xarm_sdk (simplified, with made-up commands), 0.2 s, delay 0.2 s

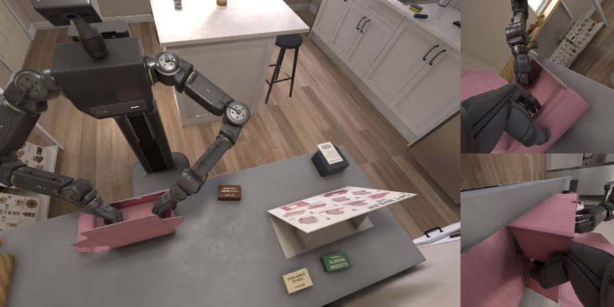R 499 -119 844, 74 -14 -66, 11 99 -9, 0, tips 14 37 102, 17 48 105, 3 47 104, -10 46 103, -23 45 92. L 482 83 876, 17 -9 -98, 4 100 -8, 36, tips 13 -15 104, 18 -63 105, 4 -65 105, -10 -61 102, -23 -63 92. Base. Camera 787 193 1689, -50 22 -84, 30 95 7
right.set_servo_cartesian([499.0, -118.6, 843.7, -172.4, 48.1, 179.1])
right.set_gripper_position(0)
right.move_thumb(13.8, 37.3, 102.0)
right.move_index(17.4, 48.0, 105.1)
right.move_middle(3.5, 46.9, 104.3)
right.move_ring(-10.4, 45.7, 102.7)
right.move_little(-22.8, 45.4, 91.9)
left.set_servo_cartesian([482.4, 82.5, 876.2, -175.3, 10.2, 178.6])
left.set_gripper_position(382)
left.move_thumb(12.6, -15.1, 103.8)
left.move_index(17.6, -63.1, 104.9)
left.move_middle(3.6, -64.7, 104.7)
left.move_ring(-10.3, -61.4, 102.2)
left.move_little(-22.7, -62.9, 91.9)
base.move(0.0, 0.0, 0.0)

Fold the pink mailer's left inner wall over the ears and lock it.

right.set_servo_cartesian([499.5, -118.5, 842.9, -172.3, 48.1, 179.2])
right.move_thumb(15.5, 52.9, 94.2)
right.move_index(16.8, 34.9, 99.8)
right.move_middle(3.7, 43.5, 102.8)
right.move_ring(-10.4, 42.7, 101.5)
right.move_little(-22.6, 45.4, 91.9)
left.set_servo_cartesian([483.7, 90.0, 861.9, -176.5, 14.1, 178.3])
left.set_gripper_position(181)
left.move_thumb(12.9, -28.9, 102.0)
left.move_index(17.6, -54.9, 103.9)
left.move_middle(3.6, -58.4, 103.9)
left.move_ring(-10.3, -57.4, 102.2)
left.move_little(-22.7, -57.4, 91.9)
